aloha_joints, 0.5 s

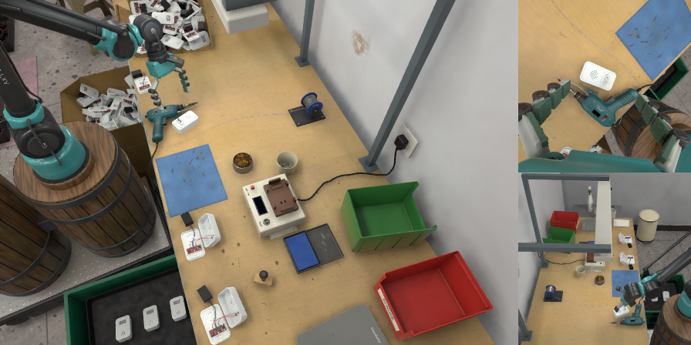R joints -13 7 134 -19 93 72, 646 -27 115, 3 -32 -95, -87 -48 14, 116. Camera 551 -955 1028, 22 48 -85, 90 -43 -1
[-0.220, 0.123, 2.338, -0.327, 1.615, 1.257, 1.00]

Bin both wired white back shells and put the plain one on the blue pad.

[-0.201, 0.159, 2.429, -0.310, 1.538, 1.462, 1.00]
